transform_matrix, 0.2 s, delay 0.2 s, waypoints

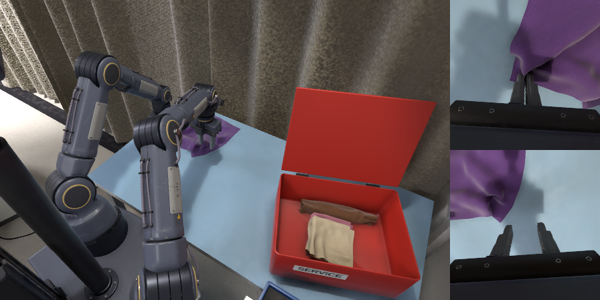R 529 126 98, 0 0 -100, 15 -99 0, 41. L 502 334 23, 0 0 -100, 43 -90 0, 2. Base. Camera -22 -437 868, 53 45 -72, 65 -76 0
right matrix: 0.989 0.147 -0.005 0.529 0.147 -0.989 0.001 0.126 -0.005 -0.002 -1.000 0.098; gripper: 0.041
left matrix: 0.901 0.434 0.000 0.502 0.434 -0.901 -0.005 0.334 -0.002 0.004 -1.000 0.023; gripper: 0.002
base: 0.000 0.000 0.000

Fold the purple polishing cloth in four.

right matrix: 0.987 0.158 0.003 0.529 0.158 -0.987 -0.002 0.127 0.002 0.002 -1.000 0.099
left matrix: 0.901 0.435 -0.001 0.500 0.435 -0.901 -0.005 0.336 -0.003 0.004 -1.000 0.022; gripper: 0.001
base: 0.000 -0.001 -0.001
